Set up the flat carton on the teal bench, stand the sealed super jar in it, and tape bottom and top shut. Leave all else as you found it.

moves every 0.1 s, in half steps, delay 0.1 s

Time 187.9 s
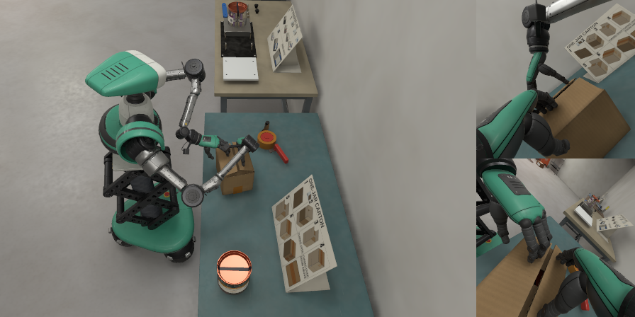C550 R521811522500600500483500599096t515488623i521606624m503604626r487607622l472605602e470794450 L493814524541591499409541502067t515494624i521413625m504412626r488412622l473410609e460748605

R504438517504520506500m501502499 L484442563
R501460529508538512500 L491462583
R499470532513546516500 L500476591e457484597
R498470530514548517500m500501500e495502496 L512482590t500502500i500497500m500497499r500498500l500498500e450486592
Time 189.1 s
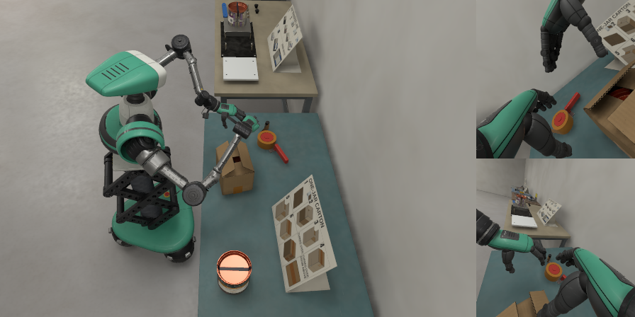C550 R521783537480588542566480573096t515488623i521606624m504607625r487607622l472605602e469795448 L518804564531595499405531505085t515503624i521403625m504404625r488403622l473405607e441745641

R506460507529536523500 L593514542499502506500t500507499i500497500m500493500r500493500l499493497e514508488
R507456503531534524500 L595512543499502506500t500502500i500498500m500497500r500497500l499496498
R507454499531532524500 L595512543501504507500t500507498i500492498m500492499r500492499l499493496
R506454496534532523500 L593514542501504507500t500502500i500498500m500499500r500499500l500497498
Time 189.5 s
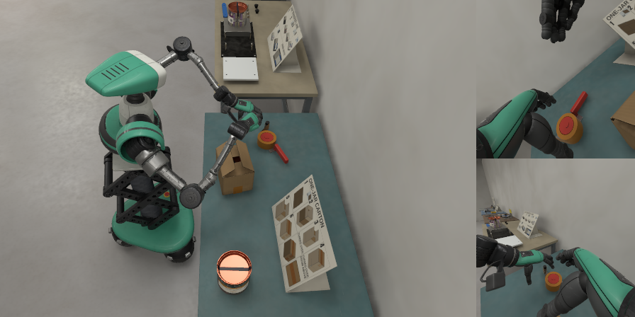C550 R523773539480573566585480548096t515488623i521606624m504607625r487607622l472605602e467798447 L538807574525597498404525507096t515509624i521398625m504397625r487397622l472400605e445747637

R506454492535532524500 L586520539499502506500t500506498i500495498m500494499r500494498l500494497e530518465
R507454490535530524500 L575530532499502506500t500502500i500499500m500500501r500499500l499497498e532524461
R506452485535528524500 L556550522500502504500t500506497i500494496m500494497r500494497l500495497e530536465
R506454481538526523500 L534572512t500510495i500491494m500490494r500492495l500492494e524542473
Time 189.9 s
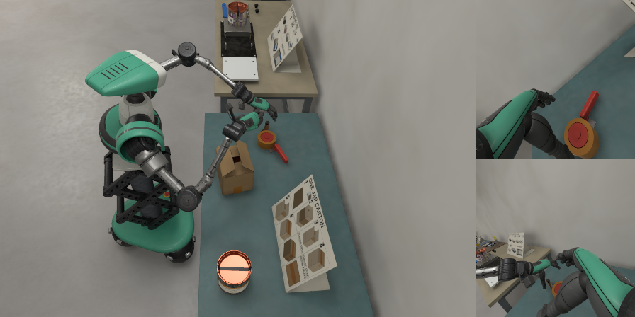C550 R525762538487550586597487522096t515488623i521606624m504607625r487607622l472605602e463800445 L555813582519598498402519510096t515514622i521393624m504393625r487392621l473398603e452752630

R508454477540524524500 L515590504t503515491i500485490m500485490r500485490l499486490e517546481
R507454475540524524500 L504594500t500513492i500487491m500487492r500489492l498484487e513548484
R504452469541524522500 L499560497t501508494i500491493m500492494r500492494
R502454466543522521500 L498522499t498503497
